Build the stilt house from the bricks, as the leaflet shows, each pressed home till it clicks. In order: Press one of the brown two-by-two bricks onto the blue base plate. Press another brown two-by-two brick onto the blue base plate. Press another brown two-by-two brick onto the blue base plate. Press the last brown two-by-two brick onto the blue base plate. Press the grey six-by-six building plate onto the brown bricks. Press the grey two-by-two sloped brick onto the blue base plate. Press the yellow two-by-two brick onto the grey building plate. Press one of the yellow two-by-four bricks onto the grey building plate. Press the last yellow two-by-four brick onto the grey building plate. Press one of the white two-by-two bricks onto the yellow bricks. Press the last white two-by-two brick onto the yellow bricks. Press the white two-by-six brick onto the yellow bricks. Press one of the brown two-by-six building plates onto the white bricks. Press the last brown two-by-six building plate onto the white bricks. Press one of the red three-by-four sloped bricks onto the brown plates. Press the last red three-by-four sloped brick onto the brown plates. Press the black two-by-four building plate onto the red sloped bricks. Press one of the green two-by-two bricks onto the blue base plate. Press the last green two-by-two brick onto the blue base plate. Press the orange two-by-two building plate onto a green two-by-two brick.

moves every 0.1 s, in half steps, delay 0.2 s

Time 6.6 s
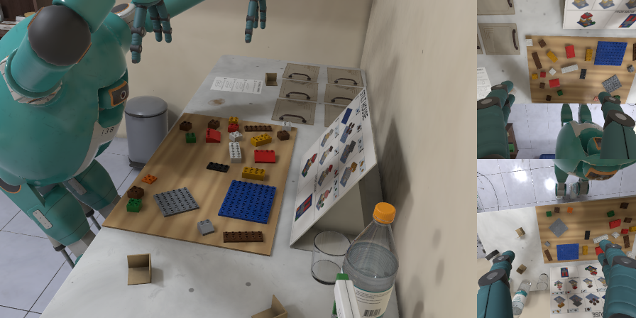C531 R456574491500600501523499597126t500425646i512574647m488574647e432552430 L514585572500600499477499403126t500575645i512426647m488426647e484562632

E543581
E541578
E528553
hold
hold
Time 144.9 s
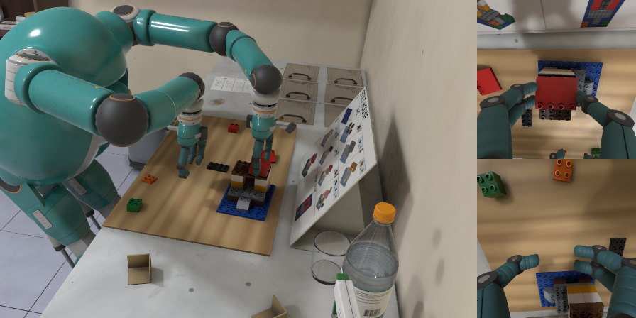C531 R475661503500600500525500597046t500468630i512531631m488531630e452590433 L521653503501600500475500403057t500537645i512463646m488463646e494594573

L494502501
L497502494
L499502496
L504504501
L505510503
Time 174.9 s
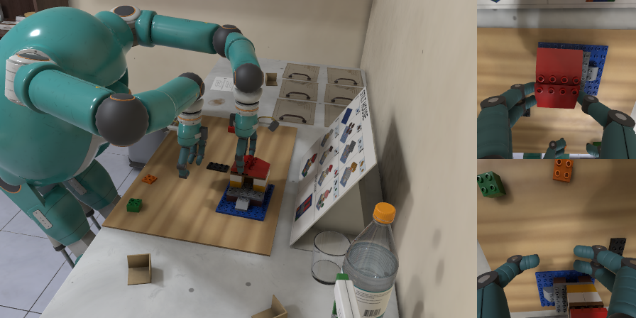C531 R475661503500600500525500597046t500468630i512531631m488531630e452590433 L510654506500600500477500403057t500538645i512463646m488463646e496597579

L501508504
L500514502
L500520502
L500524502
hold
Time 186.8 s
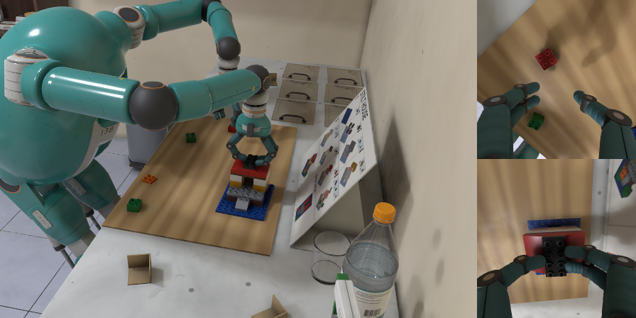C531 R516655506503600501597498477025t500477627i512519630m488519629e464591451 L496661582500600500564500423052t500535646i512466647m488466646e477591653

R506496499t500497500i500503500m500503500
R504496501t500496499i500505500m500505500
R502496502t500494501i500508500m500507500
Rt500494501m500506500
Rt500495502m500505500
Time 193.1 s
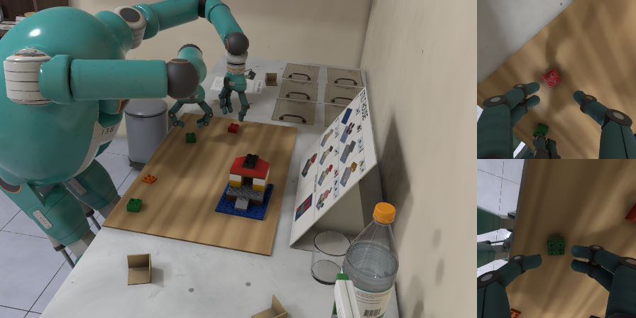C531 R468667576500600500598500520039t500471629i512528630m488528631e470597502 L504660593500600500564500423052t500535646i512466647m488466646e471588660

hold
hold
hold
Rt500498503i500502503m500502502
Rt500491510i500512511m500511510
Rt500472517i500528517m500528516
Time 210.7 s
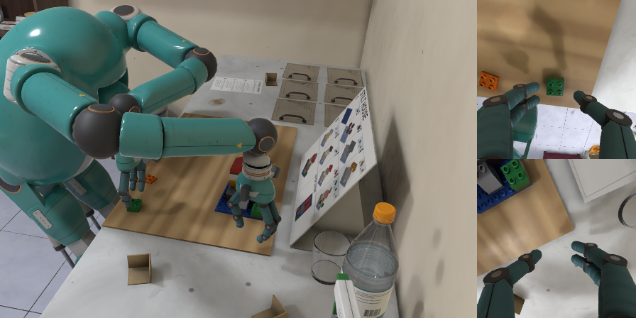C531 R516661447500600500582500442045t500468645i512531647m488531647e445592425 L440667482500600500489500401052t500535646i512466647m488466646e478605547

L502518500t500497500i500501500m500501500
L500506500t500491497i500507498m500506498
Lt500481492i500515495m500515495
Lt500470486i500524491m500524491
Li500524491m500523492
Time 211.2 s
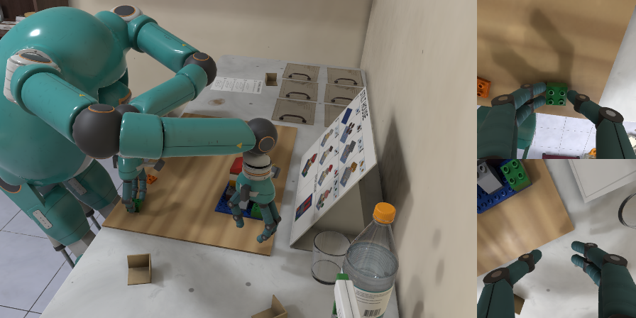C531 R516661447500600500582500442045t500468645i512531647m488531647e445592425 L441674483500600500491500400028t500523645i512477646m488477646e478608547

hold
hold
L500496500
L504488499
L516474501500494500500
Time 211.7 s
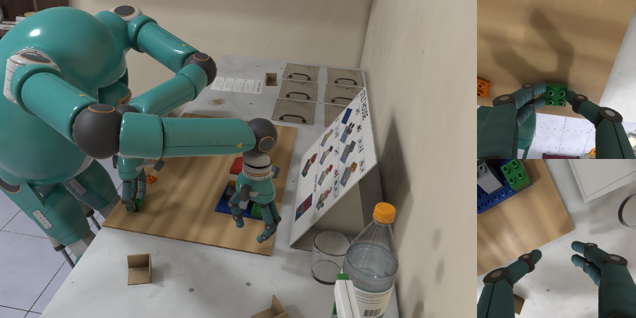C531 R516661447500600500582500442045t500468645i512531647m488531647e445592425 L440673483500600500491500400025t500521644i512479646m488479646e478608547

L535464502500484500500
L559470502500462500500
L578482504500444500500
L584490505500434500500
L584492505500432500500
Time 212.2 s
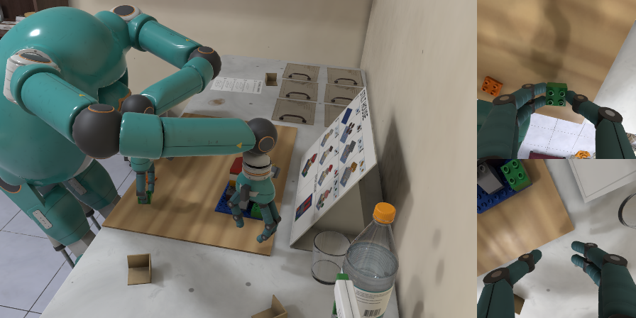C531 R516661447500600500582500442045t500468645i512531647m488531647e445592425 L452667483500600500516500401025t500521644i512479646m488479646e482604552

L584494505500432500500
L586494504500430498500
L585494502500430498500
L585492502500432500500
L582494505500434500500
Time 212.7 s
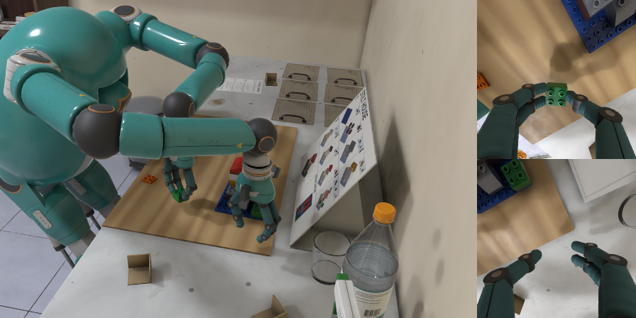C531 R516661447500600500582500442045t500468645i512531647m488531647e445592425 L475664484500600500573500431025t500521644i512479646m488479646e486604558

L578498505500438498500
L574508504500452498500
L563518502500468500500
L539524502500484500500
L514524500
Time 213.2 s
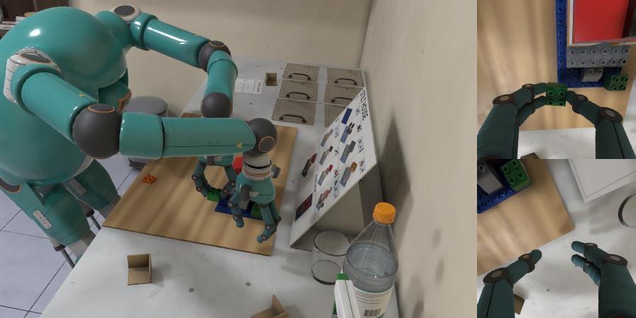C531 R516661447500600500582500442045t500468645i512531647m488531647e445592425 L497666485500600500597500475025t500521644i512479646m488479646e487604559

L500516500
hold
hold
hold
hold
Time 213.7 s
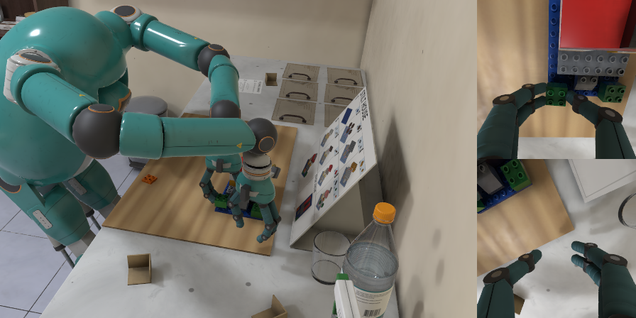C531 R516661447500600500582500442045t500468645i512531647m488531647e445592425 L497669485500600500597500476025t500521644i512479646m488479646e487606559

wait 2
L503502504501498504500
L503506506501496506500
L501508504
L500506500500500502500
L500506502
L500506502
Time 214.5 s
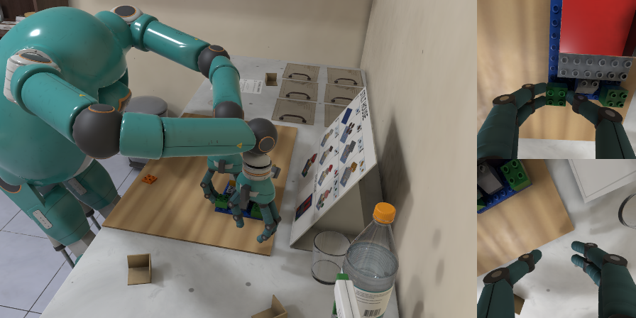C531 R516661447500600500582500442045t500468645i512531647m488531647e445592425 L497670486497600500597503477025t500521644i512479646m488479646e487607559

L498504498
L495502495
L501500496
L506500497
L502502502
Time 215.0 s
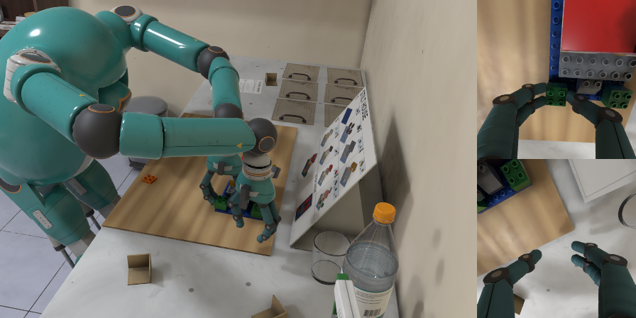C531 R516661447500600500582500442045t500468645i512531647m488531647e445592425 L497671485497600500597503477025t500521644i512479646m488479646e486607559

L497502505
L497508505
L500516500
L500522500
L500526500
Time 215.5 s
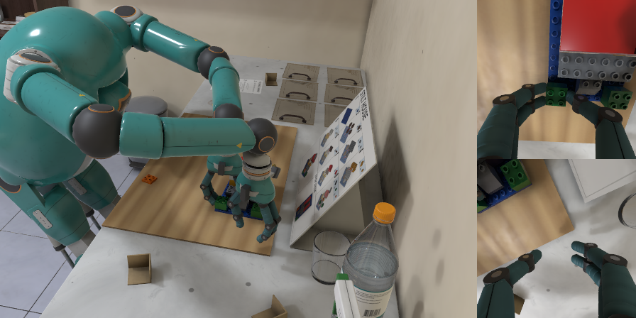C531 R515661447500600500582500442045t500468645i512531647m488531647e445592425 L497671485497600500597503477025t500521644i512479646m488479646e486607559

hold
hold
L500510500t500479491i500517494m500517494
L500498500t500493498i500506499m500506499
L500498500t500501500i500499500m500499500
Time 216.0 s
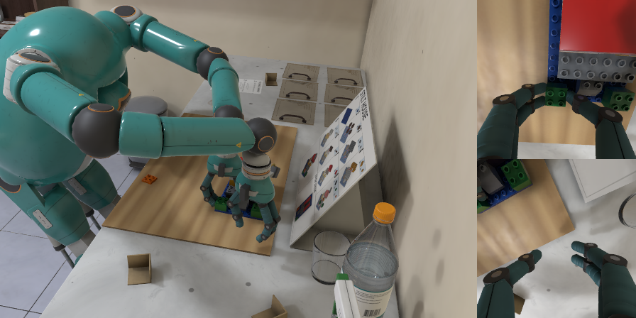C531 R515661447500600500582500442045t500468645i512531647m488531647e445592425 L497672485497600500597503477025t500521644i512479646m488478646e486608559

L500496500t500502500i500498500m500498500
L500486500t500503500i500497500m500497500
L500476500t500503500i500496500m500496500
L500474500t500507500i500494500m500494500
L500480500t500506501
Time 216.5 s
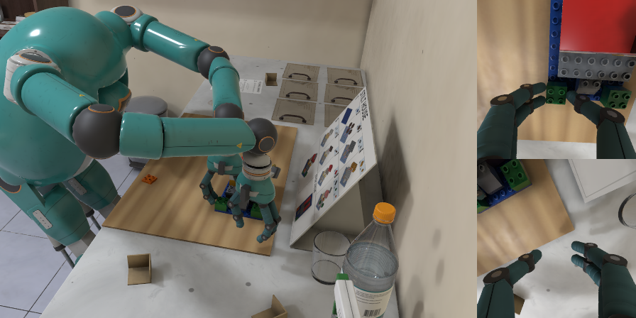C531 R516661447500600500582500442045t500468645i512531647m488531647e445592425 L497669485497600500597503477033t500525644i512475646m488475646e487606559

L500488500
Lt500502501i500498500
hold
Lt500501500
Lt500501500
Lt500507502i500493502m500493502
Lt500521504i500480504m500480504
Lt500533502i500470502m500465502
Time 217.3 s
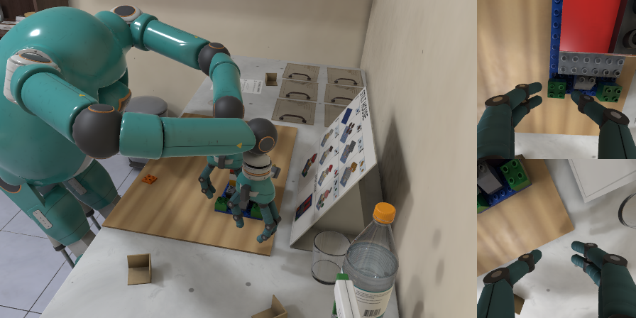C531 R516661447500600500582500442045t500468645i512531647m488531647e445592425 L497666485497600500597503477045t500532645i512470646m488470646e487605559

Lt500536498i500464498m500465499
Li500473497
Lt500513497i500484497m500487497
Lt500506498
hold
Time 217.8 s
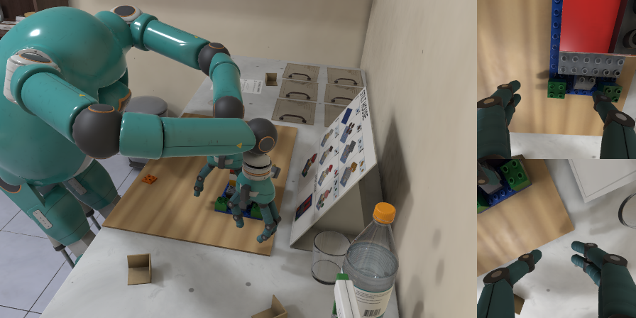C531 R516661447500600500582500442045t500468645i512531647m488531647e445592425 L497666485497600500597503477125t500572646i512429648m488430648e487605559

Lt500501500
L500498500t500495500i500504500m500503500
L498488500t500487501i500512500m500511500
L493478505t500488500
L474478516500502500500t500490499i500510499m500510499
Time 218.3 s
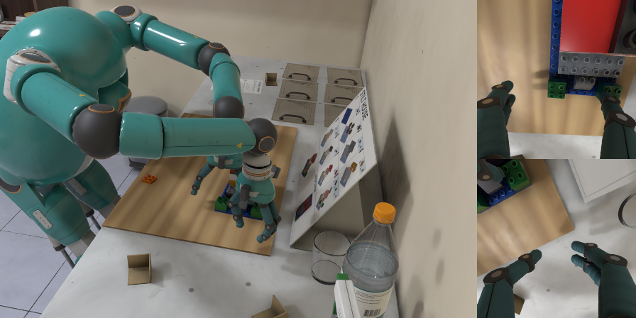C531 R516661447500600500582500442045t500468645i512531647m488531647e445592425 L497666485497600500597503477126t500572646i512428647m488429647e487604559

L452484526500504500500t500493499i500510499m500510499
L431494538500508500500t500494500i500511500m500510500
L420502544500510498500t500495500i500512500m500511500
L414508546500512498500t500494500i500512499m500512500
L414510546500514500500t500493500i500512495m500511496
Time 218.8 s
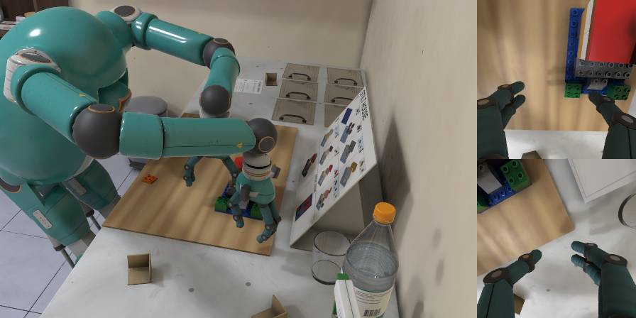C531 R516661447500600500582500442045t500468645i512531647m488531647e445592425 L483662493498600500596502472092t500557646i512448647m488447647e491603568

L413510549500514500500t500492500i500512489m500512491
L415508548500512500500t500492500i500513486m500513485
L414508546500512500500t500491496i500505493m500510487
L416508544502512500500t500491493i500503494m500503494
L424512541502510500500t500491489i500502497m500501497
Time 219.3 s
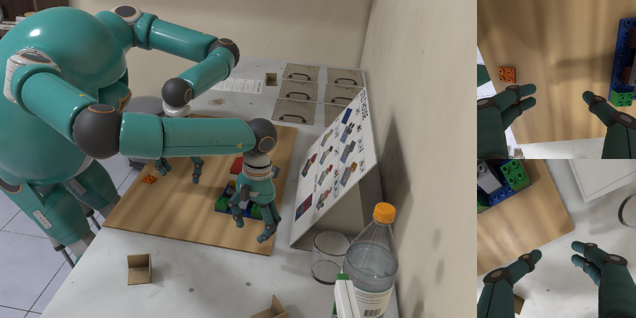C531 R516661447500600500582500442045t500468645i512531647m488531647e445592425 L462665505499600500592501462064t500547646i512467635m488466636e493606574

L435516535500508500500t500490487i500502497
L454522526t500489495i500503499m500504498
L470526515500502500500t500502502i500500499m500501500
L485524507t500501499
L494520503t500498498i500503498m500503499
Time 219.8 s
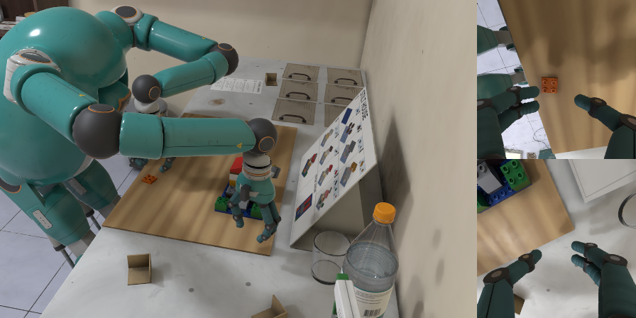C531 R516661447500600500582500442045t500468645i512531647m488531647e445592425 L445669515500600500590500455045t500531633i512470631m488470630e492611573

Lt500489495i500508497m500508497
Lt500499497i500499501m500499500
hold
Li500495502
hold
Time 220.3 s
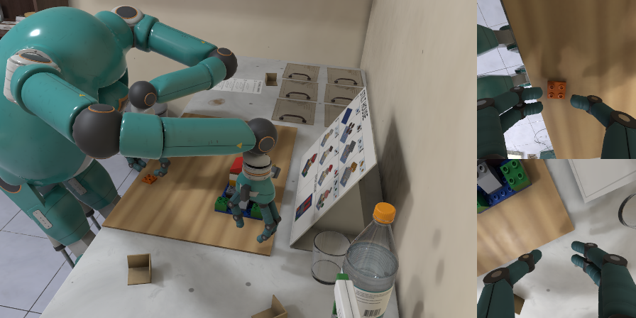C531 R516661447500600500582500442045t500468645i512531647m488531647e445592425 L444672515500600500589500455039t500529630i512473630m488473629e492612573

hold
hold
L500520500t500497500i500505500m500505500
L498536502500502500500
L498532502t500495500i500505500m500505500
L500518500t500495500i500505500m500505500
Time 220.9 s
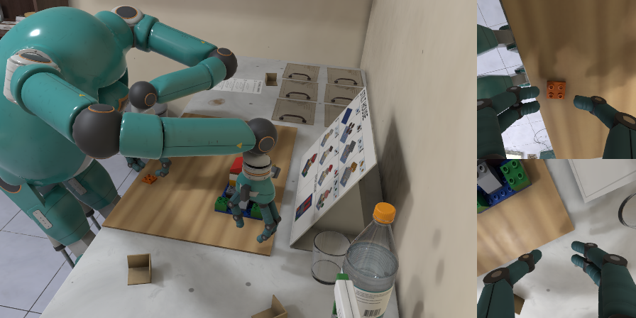C531 R516661447500600500582500442045t500468645i512531647m488531647e445592425 L444676515500600500589500455041t500530629i512472631m488472630e491615573

Li500505500m500505500
Lt500497500i500505500m500505500
Lt500497500i500505500m500505500
Lt500497500i500505500m500505500
Lt500497500i500505500m500505500
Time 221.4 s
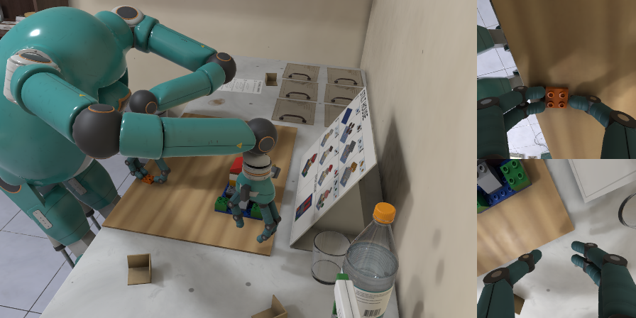C531 R516661447500600500582500442045t500468645i512531647m488531647e445592425 L444678515500600500589500454030t500525630i512478631m488479630e491616573

Lt500496500i500505500m500505500
Lt500499499i500501499m500501499
Lt500497497i500502498m500502498
L500498500t500496497i500503498m500503498
L502490500t500494497i500505498m500505498
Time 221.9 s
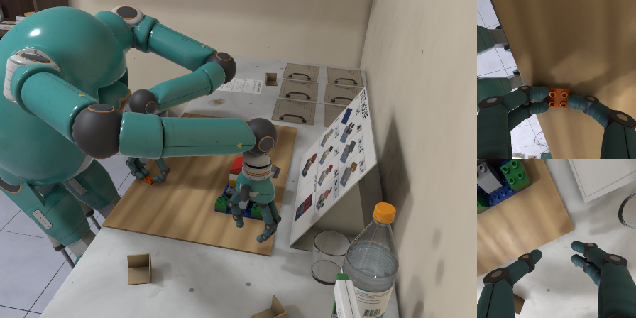C531 R516661447500600500582500442045t500468645i512531647m488531647e445592425 L444678515500600500589500454025t500524630i512482631m488482631e491616573

L513472494500498500500t500493498
L528462483
L557464466500494502500
L585472452502488502500
L602476445502486500500
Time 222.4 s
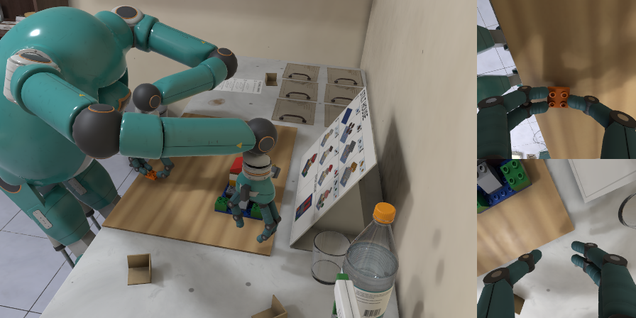C531 R515661447500600500582500442045t500468645i512531647m488531647e445592425 L450672512500600500590500456025t500524630i512482631m488482631e492611574

L606478440500486498500
L606480440500486498500
L606482440500486500500
L604484442500486500500
L596488446498486498500
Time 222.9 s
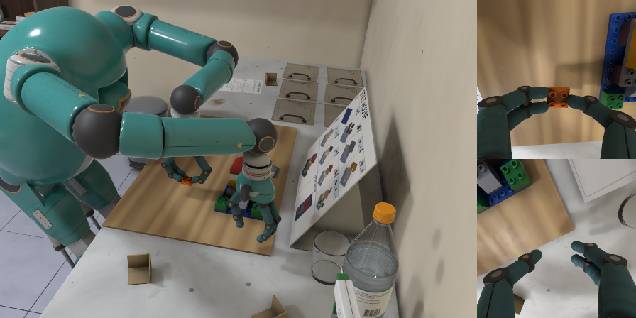C531 R516661447500600500582500442045t500468645i512531647m488531647e445592425 L478666496499600501595501469025t500524630i512482631m488482631e492606569

L578500455498490498500
L558514468500494498500
L534522482
L513522492
L502516500
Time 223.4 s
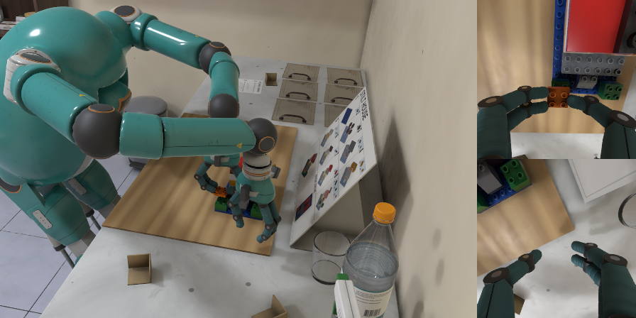C531 R516661447500600500582500442045t500468645i512531647m488531647e445592425 L497666485499600501597501476025t500524630i512482631m488482631e487605559

hold
hold
hold
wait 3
L496504503498500498500t500492496i500506498m500507498
L495506505496502499500
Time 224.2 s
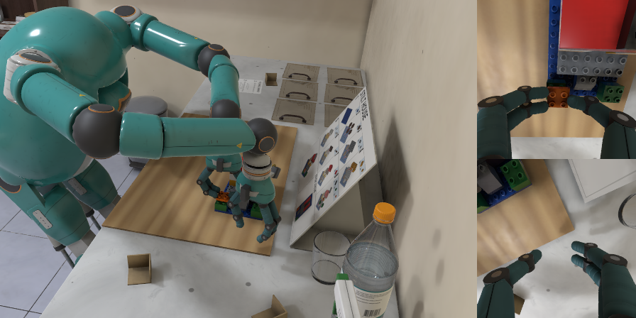C531 R516661447500600500582500442045t500468645i512531647m488531647e445592425 L497668485500600500597500476025t500524630i512482631m488482631e487606559

L497508505t500491495m500507497
L498506502i500507497
L500506500
L500504500
L498504498
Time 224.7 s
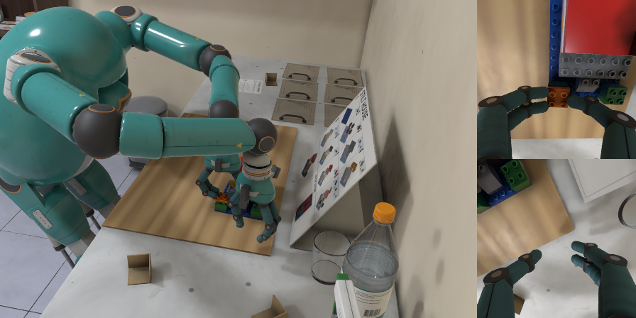C531 R516661447500600500582500442045t500468645i512531647m488531647e445592425 L496670486501600498597499475025t500523630i512482631m488482631e488607561

L495502497
L499500496
L504500497
L504500501
L501502504
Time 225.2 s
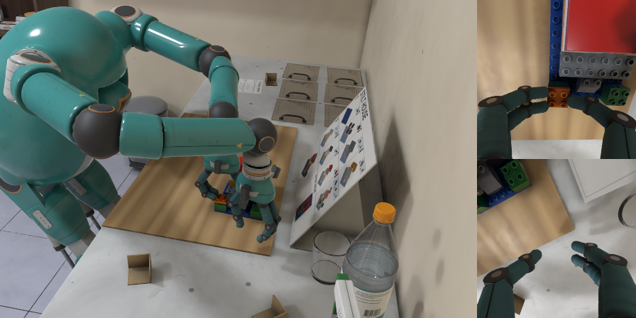C531 R516661447500600500582500442045t500468645i512531647m488531647e445592425 L496670485501600498597499475025t500523630i512482631m488482631e487607560

L498508502
L498516500
L498524500
L500528500
L500524500
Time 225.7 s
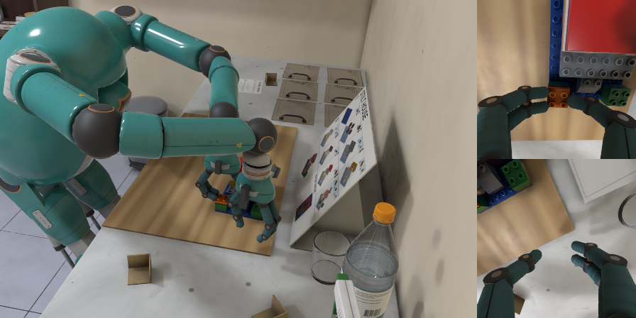C531 R515661447500600500582500442045t500468645i512531647m488531647e445592425 L496672486501600498597499475025t500524630i512482631m488482631e487608561

hold
hold
L500510500t500495499i500504500m500504500
L500498500t500500501i500501500m500501500
L500496500t500502500i500499500m500499500
L500494500t500503500i500497500m500497500
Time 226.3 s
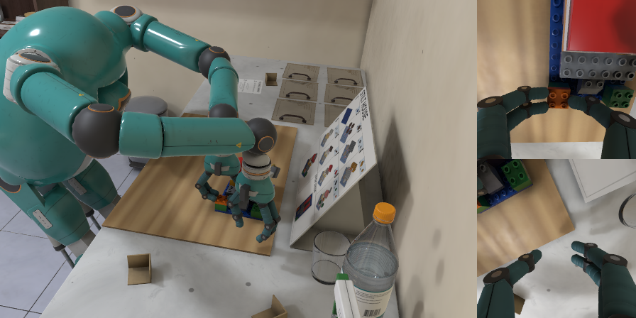C531 R515661447500600500582500442045t500468645i512531647m488531647e445592425 L496672486501600498597499475025t500524629i512482630m488482630e487608561

L500476500t500505499i500495500m500495500
L500456502t500508500i500489500m500489500
L498428512t500506500i500490500m500490500
L497410529i500492501
L493414566t500501501m500496501
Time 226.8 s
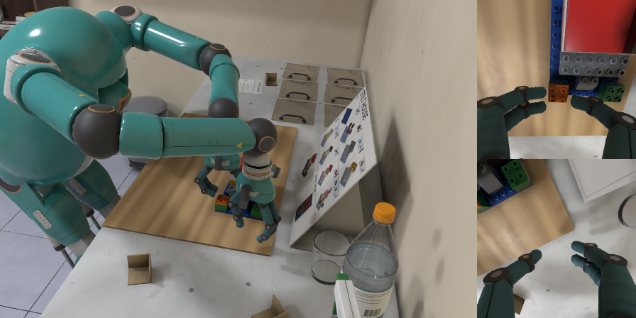C531 R516661447500600500582500442045t500468645i512531647m488531647e445592425 L496665486501600498597499475039t500531629i512475630m488475630e489603562

L488434599
L485450618502498502500t500499500
L484456622
L483458620502500502500
L484464614
